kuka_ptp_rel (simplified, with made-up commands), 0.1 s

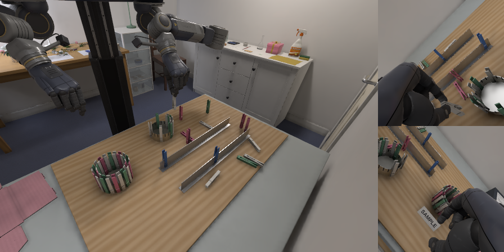R joints 63 99 -91 126 77 -51 33, 399 -125 174, 0 0 -100, 79 62 1, 14, tips 15 27 125, 15 68 125, 6 44 74, -10 40 66, -21 39 59. L joints 62 79 -85 137 46 -95 79, 388 198 168, 4 1 -100, -98 -18 -4, 0, tips 15 -38 123, 16 -54 124, 7 -45 62, -10 -42 56, -22 -42 50. Torso joints 600. Base. Camera 942 -14 473, -70 36 -61, 42 90 4

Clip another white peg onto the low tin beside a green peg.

R: PTP_REL {A1 2.23, A2 -0.45, A3 0.85, A4 -1.03, A5 4.13, A6 -0.34, A7 -6.85}
R: GRIP(13.7)
L: PTP_REL {A1 -7.73, A2 2.42, A3 -1.11, A4 -1.61, A5 1.89, A6 -3.91, A7 8.98}
